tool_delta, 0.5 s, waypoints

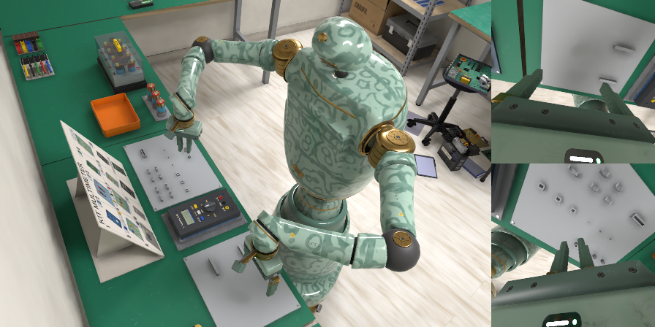R -128 1057 1030, -1 100 -1, -98 -1 22, 19. L 117 1026 549, 0 100 0, -48 0 88, 110. Base. Camera 1953, 6 73 68, 100 -8 0

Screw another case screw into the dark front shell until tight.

R432522539501500433500 L500500500500501499500 B500500500
